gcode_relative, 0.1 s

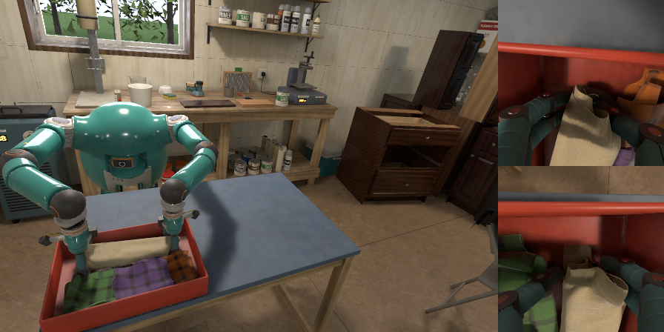R 630 -138 30, -18 -1 -98, -98 -4 18, 44, tips 0 -31 145, 12 30 147, -12 30 147. L 624 109 26, -20 -1 -98, 98 3 -20, 24, tips 0 22 144, 12 -18 146, -12 -19 146. Base. Camera 1323 4 689, -79 40 -46, 40 91 11

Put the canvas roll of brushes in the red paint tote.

T1 G91 G1 X-0.2 Y-3.2 Z1.0 A0.0 B0.0 C0.0 S45.1
T1 M100 (thumb) 0.0 -1.8 0.1
T1 M100 (middle) 0.0 1.0 0.1
T2 G91 G1 X0.4 Y2.2 Z1.1 A0.0 B0.0 C0.0 S29.2
T2 M100 (index) 0.0 -3.0 1.1
T2 M100 (middle) 0.0 -1.9 1.1
